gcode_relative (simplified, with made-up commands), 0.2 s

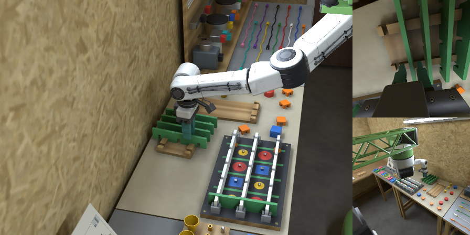R 843 260 67, 0 0 -100, -9 -100 0, 26. Base. Camera 473 1520 1081, 25 -77 -59, -96 -28 -4

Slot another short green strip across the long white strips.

G91 G1 X0.1 Y-0.1 Z-15.4 A0.0 B0.0 C0.2 S0.3
